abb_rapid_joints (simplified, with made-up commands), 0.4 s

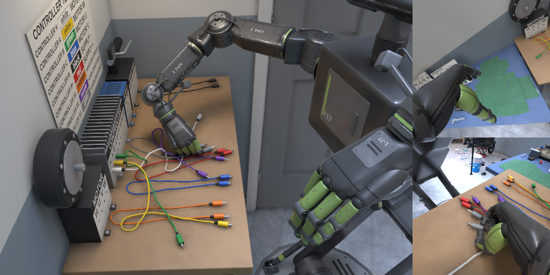R joints 93 52 -121 80 -39 79 100, 382 -276 859, -42 -7 -90, -16 99 0, 1, tips 18 35 106, 18 58 108, 7 43 69, -10 40 61, -21 40 55. L joints 23 119 18 118 116 -79 34, 329 334 1232, 0 0 -100, -100 0 0, 96, tips 15 12 123, 21 -106 124, 4 -106 125, -13 -107 122, -28 -104 102. Torso joints 404. Base. Camera 579 612 1634, -19 -76 -63, -96 26 -2
T_ROB_R: MoveAbsJ [93.0,51.9,-120.9,79.8,-39.1,78.7,99.6], v10, fine, tool0;
T_ROB_R: g_MoveTo 1.0;
T_ROB_R: Set_thumb [18.2,34.9,106.4];
T_ROB_R: Set_index [18.3,58.3,107.6];
T_ROB_R: Set_middle [6.6,43.4,69.1];
T_ROB_R: Set_ring [-9.7,40.1,61.2];
T_ROB_R: Set_little [-20.7,39.7,55.1];
T_ROB_L: MoveAbsJ [23.3,118.8,17.7,118.3,116.0,-78.8,33.8], v10, fine, tool0;
T_ROB_L: g_MoveTo 96.0;
T_ROB_L: Set_thumb [15.0,12.0,123.1];
T_ROB_L: Set_index [21.1,-105.7,124.2];
T_ROB_L: Set_middle [4.0,-106.2,125.3];
T_ROB_L: Set_ring [-12.6,-106.9,121.5];
T_ROB_L: Set_little [-28.2,-104.4,102.2];
Set_torso [404.4];
Set_base [0.0,0.0,0.0];

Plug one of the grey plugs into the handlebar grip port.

T_ROB_R: MoveAbsJ [96.1,52.5,-120.5,81.1,-39.7,81.6,101.1], v60, fine, tool0;
T_ROB_R: g_MoveTo 0.0;
T_ROB_R: Set_thumb [20.3,54.1,94.3];
T_ROB_R: Set_index [22.3,40.4,95.8];
T_ROB_R: Set_middle [6.6,43.5,64.3];
T_ROB_R: Set_ring [-9.6,41.1,56.6];
T_ROB_R: Set_little [-20.7,40.0,52.0];
T_ROB_L: Set_thumb [15.0,11.9,123.1];
Set_base [0.0,-0.1,0.0];
